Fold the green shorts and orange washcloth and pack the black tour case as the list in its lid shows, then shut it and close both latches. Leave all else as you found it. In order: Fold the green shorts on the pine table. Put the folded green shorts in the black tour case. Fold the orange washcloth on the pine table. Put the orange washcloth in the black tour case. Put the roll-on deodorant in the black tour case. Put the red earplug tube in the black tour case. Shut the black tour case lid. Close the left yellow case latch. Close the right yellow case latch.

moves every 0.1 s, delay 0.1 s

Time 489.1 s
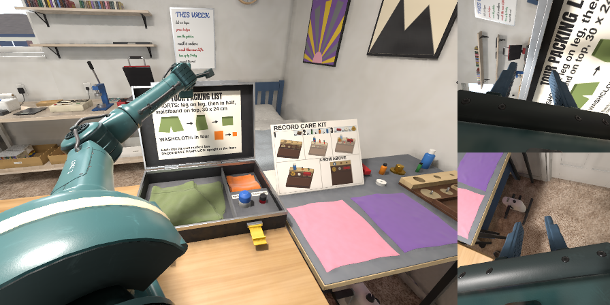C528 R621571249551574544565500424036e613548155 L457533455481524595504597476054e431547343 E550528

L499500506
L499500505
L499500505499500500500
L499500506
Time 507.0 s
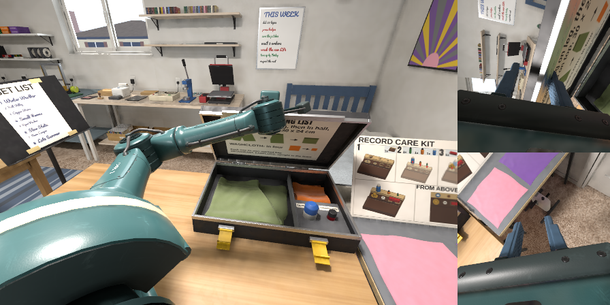C528 R621570249551574544565500424036e612548154 L532545406517521596496598479046e451555350 E550528

L530499493500505500500 B500499525
L530499493500505499500 B500498525
L530499492500505499500 B500498525
L530499491500505500500 B500498525
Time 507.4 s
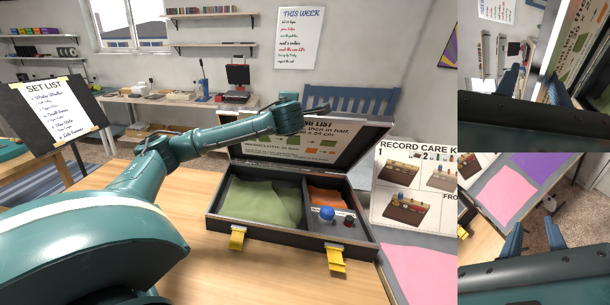C528 R621570249551574543565500424036e612548154 L545545403524521595495598479046e461557351 E550528

L531499491500505500500 B500498526
L531499490500505500500 B500498525
L530499489501506500500 B500499525
L530500488501506500500e520498499 B500499526
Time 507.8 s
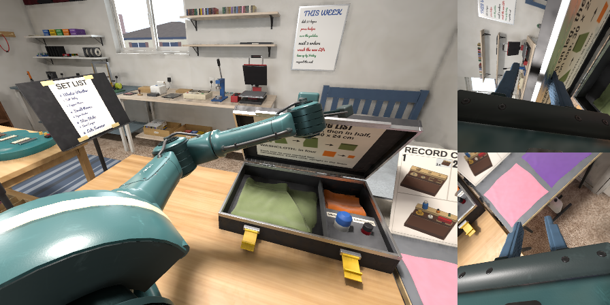C528 R621570249551574543565500424036e612548154 L558545399531521593493598480046e471558352 E550528

L530500487500505500500 B501498526
L529499488500505500500 B501498526
L530499487500505500500 B500498525
L530499486500505500500 B500498525
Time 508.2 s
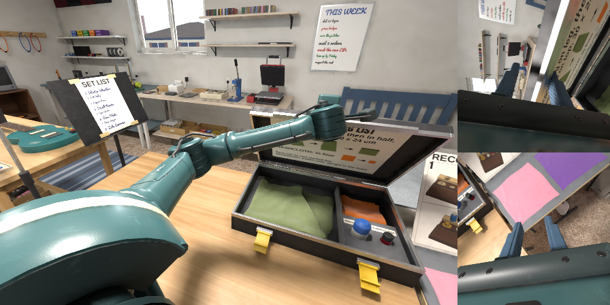C528 R621571249551574544565500424036e612548154 L571545394538521590491598481046e479558351 E550528

L529500486500506500500 B500498525
L528499486500506499500 B500499525
L528499485500505499500 B500499525
L526499485500505500500 B500498525
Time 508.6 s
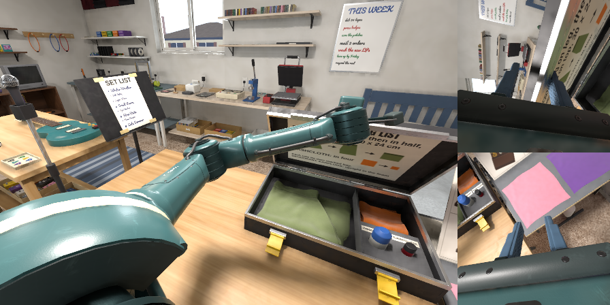C528 R621571249551574544565500424036e612548154 L584546389545521587490598481046e488558349 E550528

L525499485500505500500 B500498524
L525499484500505500500 B500498524
L525499484500505500500 B500499523
L524499484500505500500e516496494 B500499523
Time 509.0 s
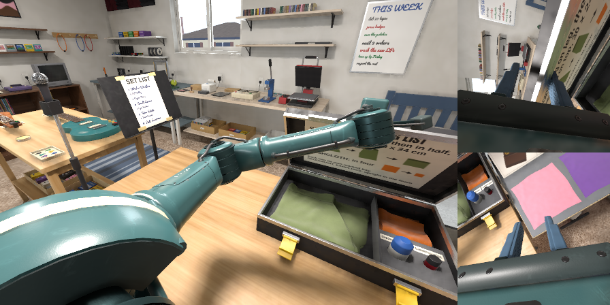C528 R621571249551574543565500424036e612548154 L595546382551521583489598482046e497558346 E550528

L523499483500504500500e515494494 B501498523
L522499484500504500500e516496493 B501498523
L522499484500505500500 B500499522
L521500484500505500500 B500499521
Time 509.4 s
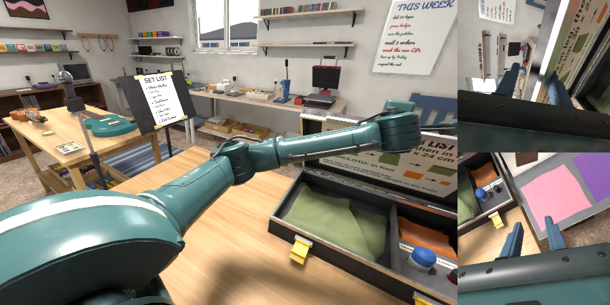C528 R621571249551574544565500424036e612548154 L605545376557521580487598483046e503556343 E550528

L520500484500504500500 B500498521
L520499484500504500500 B500498520
L519499484500504500500 B500499519
L518499484500504499500 B500499519
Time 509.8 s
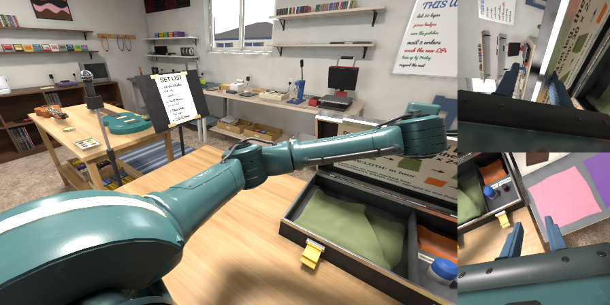C528 R621570249551574544565500424036e612548155 L614545369562521576486598484046e510556340 E550528

L517499484500504499500 B500499518
L516499485500504500500 B500499518
L515499485500503500500 B500499517
L515499485500503500500 B500499516
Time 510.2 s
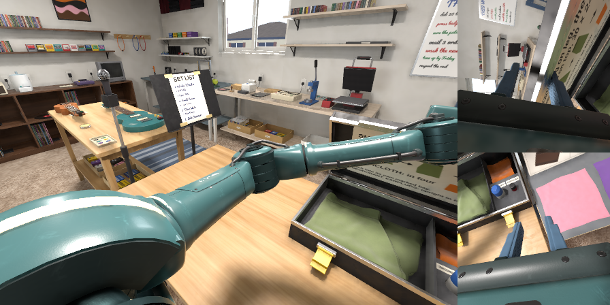C528 R621570249551574544565500424036e612548154 L622545362566521572486598485046e515556336 E550528

L513499486500503500500 B500499515
L513499486500503500500 B500499515
L512499487500503500500 B500499514
L511499488500503500500 B500499513
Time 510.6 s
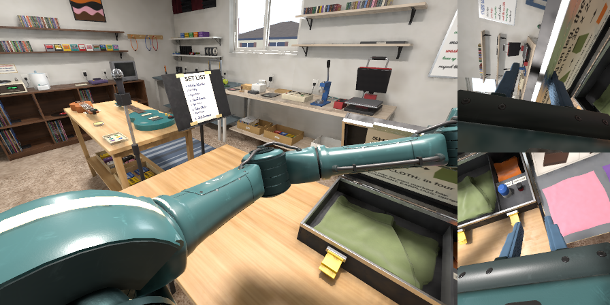C528 R621570249551574544565500424036e612548155 L628545357569521570485598485046e519555333 E550528

L510499488500503500500 B500499512
L509499489 B500499512
L509499489500502500500 B501499511
L508499490500502500500 B501499510
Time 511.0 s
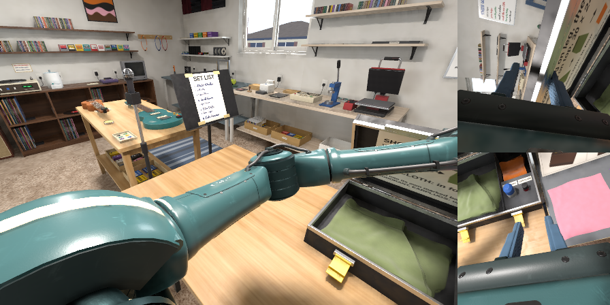C528 R621570249551574544565500424036e612548155 L632545352571521567484598486046e522555330 E550528

L507499491500502500500 B500500509
L506500492500502500500 B500500508
L505500493 B500500507
L505499495500501500500e501496498 B500499506
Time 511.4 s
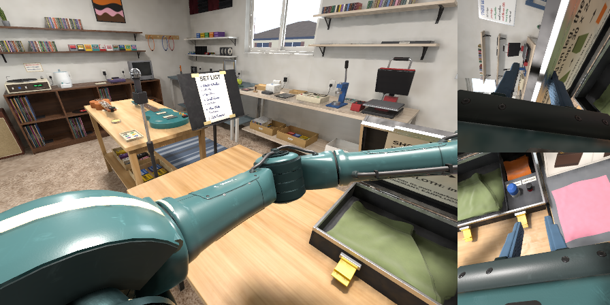C528 R621570249551574544565500424036e612548155 L635545349573521565484598486046e524554328 E550528

L504499496 B500499505
L503499496500501499500 B500500504
L503500496 B500500503
L502500497500501500500 B500500503
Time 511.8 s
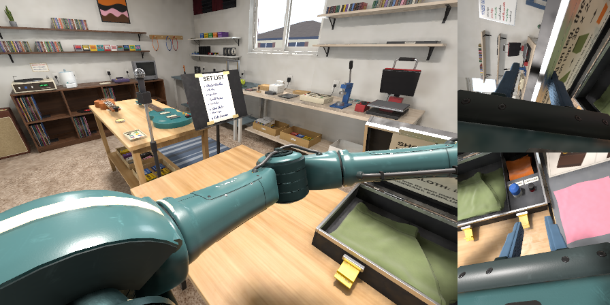C528 R621571249551574544565500424036e612548155 L637545347574521564484598487046e525553327 E550528

hold
hold
hold
L500500500 E492502
E470506
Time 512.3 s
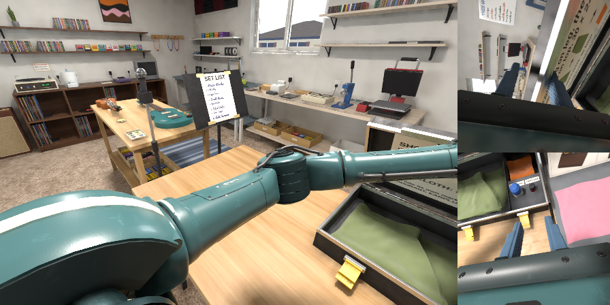C528 R621571249551574544565500424036e613548155 L637546346574521563484598487046e525553326 E550528

E437513
E403520
E379524
E369526
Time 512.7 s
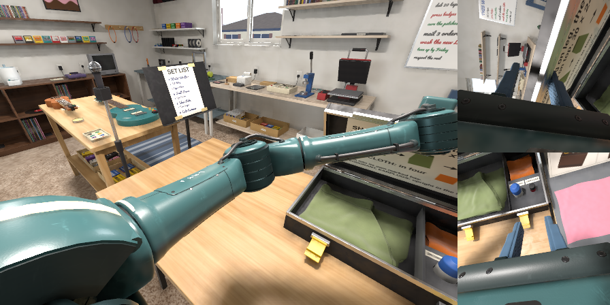C531 R614570274540574553580500439036e625547181 L609545373559521578487598484046e504552329 E538530

E375525
E397521
E432514
hold
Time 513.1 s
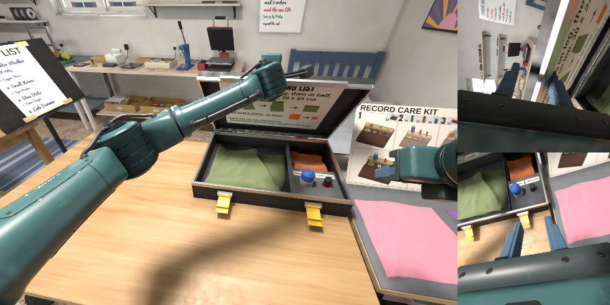C537 R570567329505574567600500493036e631544257 L512542409507521598498598479046e448550315 E505537

hold
hold
hold
hold
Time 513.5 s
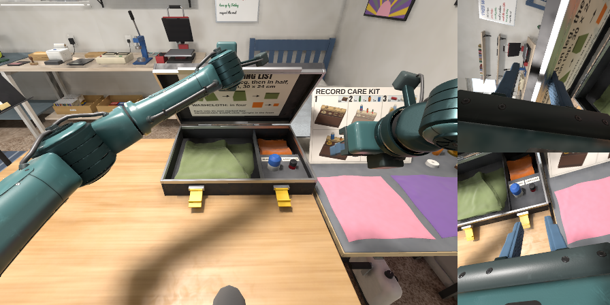C538 R562567334499574567600500501036e628544268 L498542409499521598500598479046e441550311 E500538

hold
L500502497
L500504493
L500508487
L500510484
L500512483
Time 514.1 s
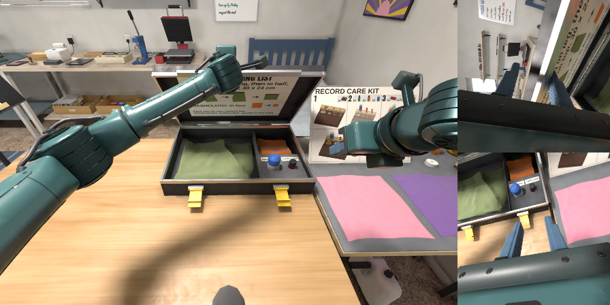C538 R562567334499574567600500501036e628544268 L498544406499521598500598479046e439552310 E500538

L500512483500499499500
L500513483
L500513484501500500500
L500513484
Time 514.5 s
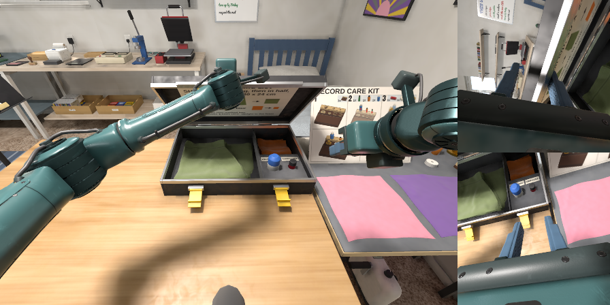C538 R562567334499574567600500501036e628544268 L498550399499521598501598479046e435557309 E500538

L500513484501500500500
L500513485
L501514485
L501515485501500500500
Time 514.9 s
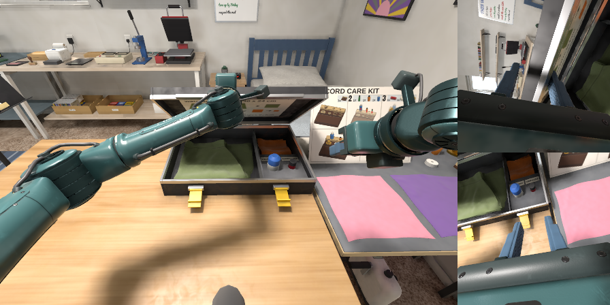C538 R562567334499574567600500501036e628544268 L498556393499520598500598480046e432562308 E500538

L500515485
L500516486
L500515487e496507497
L500516487501500500500e495508496
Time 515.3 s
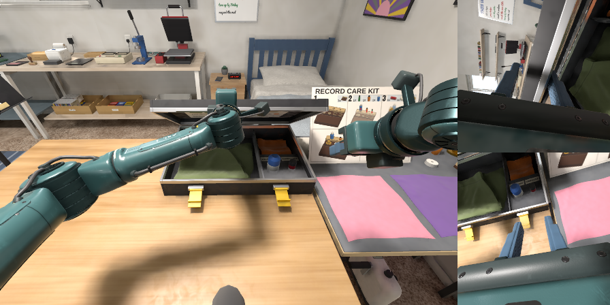C538 R562567334499574567600500501036e628544268 L498563387499519598500598481046e430566306 E500538

L500516487e496509496
L500517487
L500517488501500499500
L500517488
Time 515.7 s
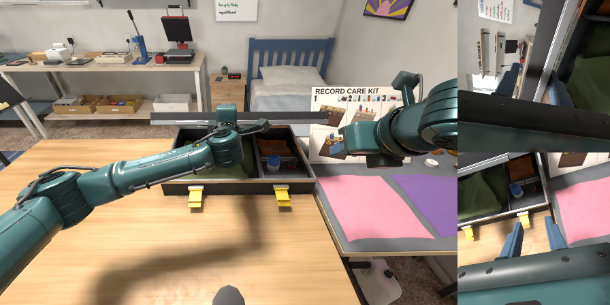C538 R562567334499574567600500501036e628544268 L498570381499518598500598482046e428570304 E500538

L500518489
L500518490
L500518490501500500500
L500518490
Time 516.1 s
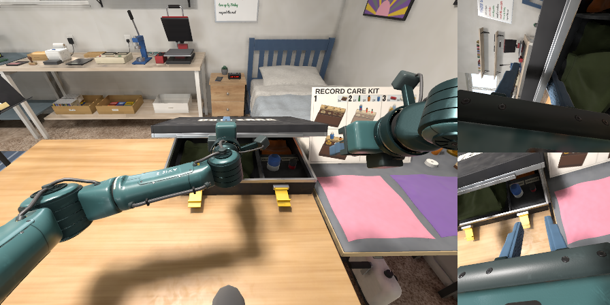C538 R562567334499574567600500501036e628544268 L498578377499517599501599483046e427575302 E500538

L500519490
L501519491
L501519492501500500500e500507496
L501519492
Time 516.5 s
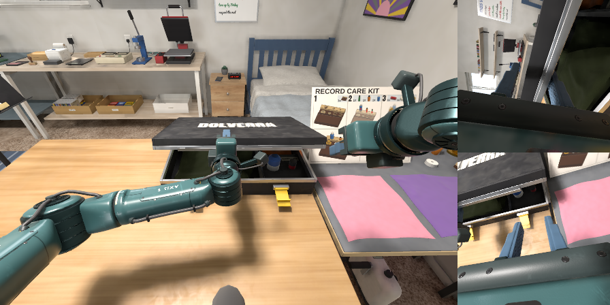C538 R562567334499574567600500501036e628544268 L498586373499516599501599484046e427580299 E500538

L500519492501500500500
L500519493
L500519494
L500515495
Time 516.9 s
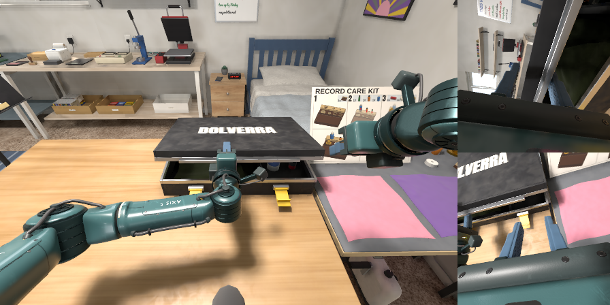C538 R562567334499574567600500501036e628544268 L498595370499514599500599486046e427584297 E500538

L500511496501500500500
L500504498
hold
L500499499
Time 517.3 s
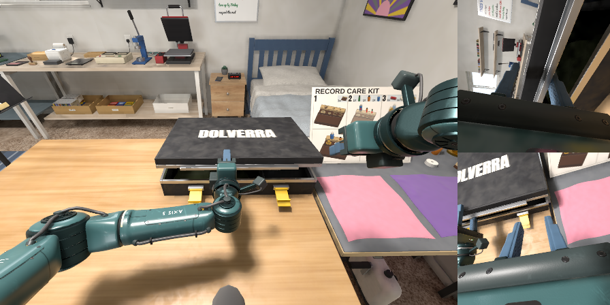C538 R562567334499574567600500501036e628544268 L498600369498513599500599487046e427586295 E500538

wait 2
L500500498
L500501497
L500503496
L500504496
L500504495
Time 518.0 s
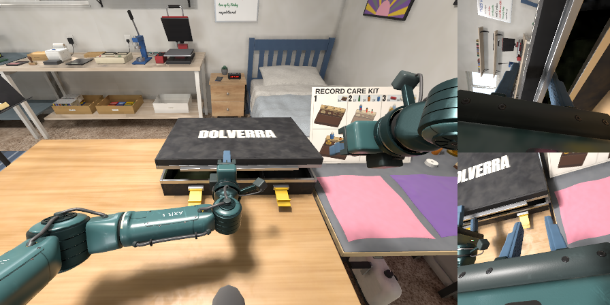C538 R562567334499574567600500501036e628544268 L498601368498513599500599487046e427587295 E500538

L501503495
L501504495499500500500
L501504494
L500504494
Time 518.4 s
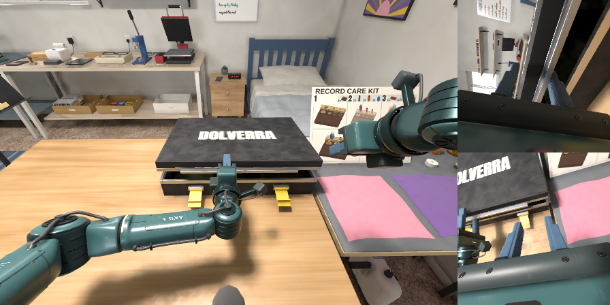C538 R562567334499574567600500501036e628544268 L498603367498514599500599486046e427588294 E500538

L500504495
L500504495
L500504495
L500503496
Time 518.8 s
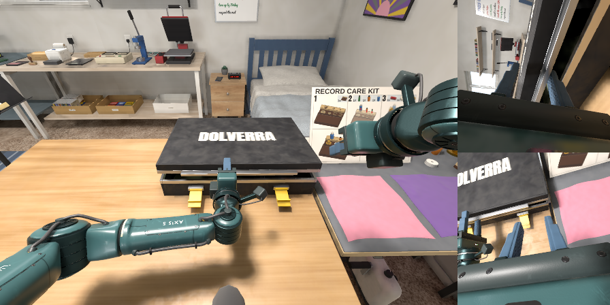C538 R562567334499574567600500501036e628544268 L498605365498514599500599486046e427589293 E500538

L500502497
Le499497502
hold
hold
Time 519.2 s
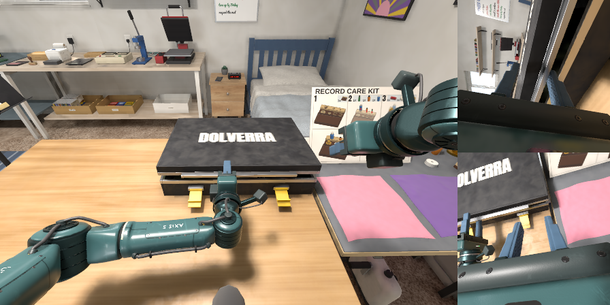C538 R562567334499574567600500501036e628544268 L498606364498514599500599486046e427589293 E500538

hold
L500500498
L500501497
L500503496
L500503496501500499500
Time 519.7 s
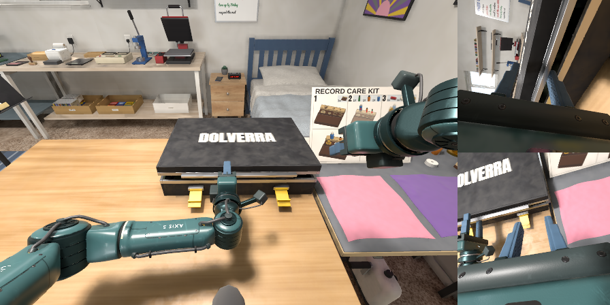C538 R562567334499574567600500501036e628544268 L498607363498514599500599486046e427589293 E500538

L500503497
L500503498
L500503499
L500504500
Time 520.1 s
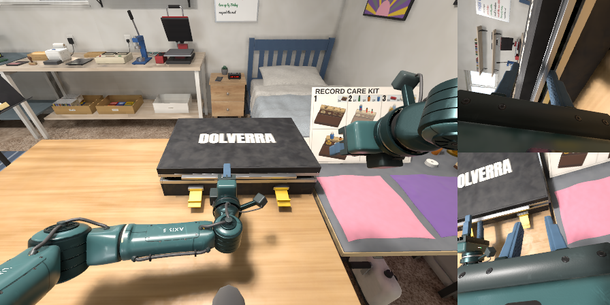C538 R562567334499574567600500501036e628544268 L498608362498513599501599487046e427590292 E500538

L500504500
L500504500
L500503500
L500503500
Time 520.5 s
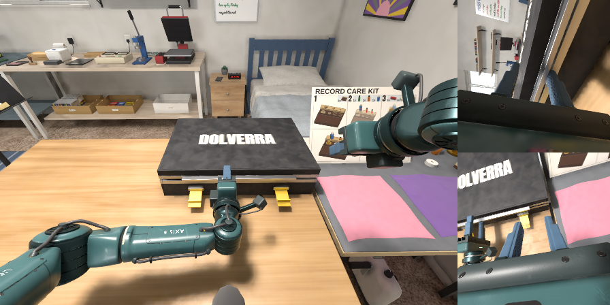C538 R562567334499574567600500501036e628544268 L498610362499514599501599486046e427591292 E500538

L500503500
L500504500
L500503500
L500503500
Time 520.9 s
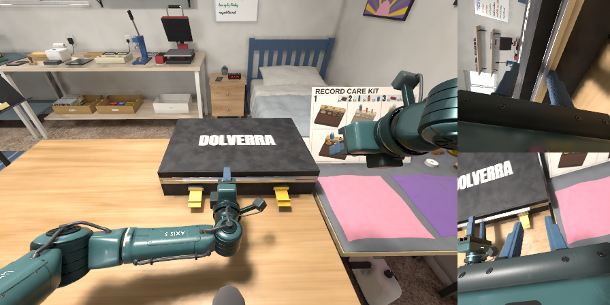C538 R562567334499574567600500501036e628544268 L498612362498514599501599486046e427591291 E500538

hold
hold
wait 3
L499501500
hold
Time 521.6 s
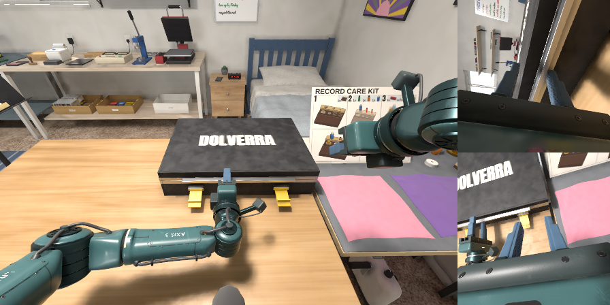C538 R562567334499574567600500501036e628544268 L498613362499513599501599487046e428592291 E500538

hold
hold
L499499495499500500504
L499499489498500501513
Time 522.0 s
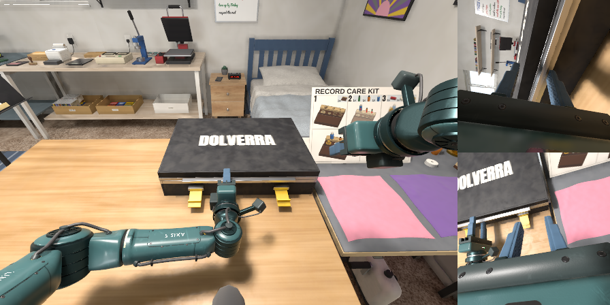C538 R562567334499574567600500501036e628544268 L498613362499514599501599486046e427592291 E500538

L498499483497500501500
L497499480495500500515
L494500480495500500500
L491502482495500500515
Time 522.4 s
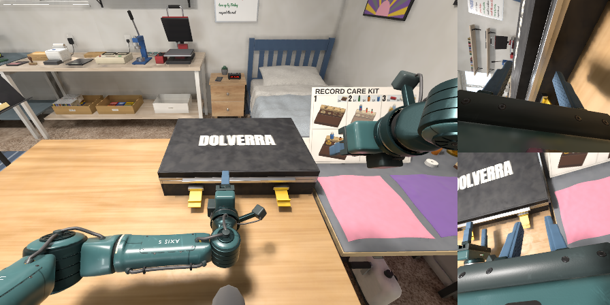C538 R562567334499574567600500501036e628544268 L497613355499519598500598481071e425593290 E500538

L485503484494500500500e483497496
L479503486494500500516
L476504489495500500500
L476506492495500500500
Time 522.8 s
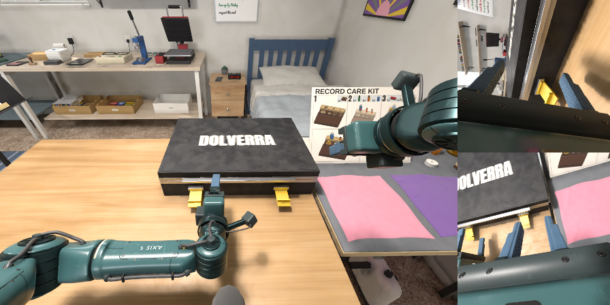C538 R562567334499574567600500501036e628544268 L490614348499527596500596473095e418592287 E500538

L477506496496500500500
L478506498497500500500
L478508500
L478510501498500500500
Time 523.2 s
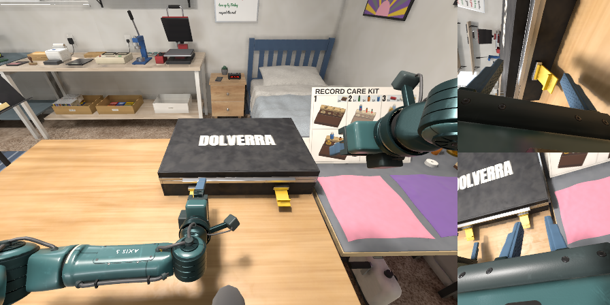C538 R562567334499574567600500501036e628544268 L480617346499533595500595467095e408590283 E500538

L483509501e486494495
L488506501
L494503500
hold
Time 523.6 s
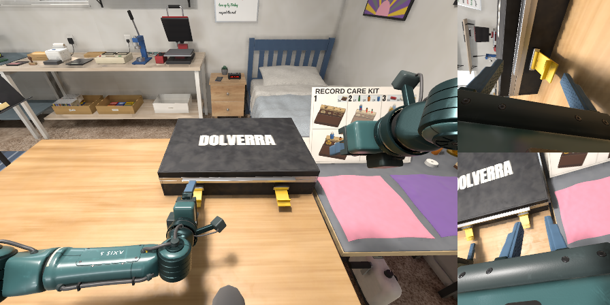C538 R562567334499574567600500501036e628544268 L473620346499534594500594466095e402588281 E500538

hold
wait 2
L500500503
L500501507
L500501510499499500500
